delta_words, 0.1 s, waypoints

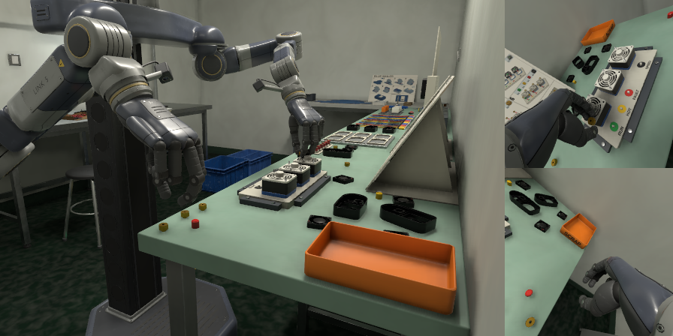R -111 167 484, 0 100 0, 88 0 -47, 23, tips 15 28 124, 24 66 126, 6 66 125, -10 40 66, -22 39 59. L 133 199 921, 0 100 1, -48 -1 88, 17, tips 15 -31 124, 23 -63 126, 6 -63 126, -10 -40 66, -21 -39 60. Base. Camera 267, 0 26 97, 100 0 0

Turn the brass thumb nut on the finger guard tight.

R near 1 open 1t500500500i500500500m500500500r500500500l500500501 L right 1 up 1 near 1 ccw 31 close 1t500500500i501501500m500501499r500500500l501500499 B500500500
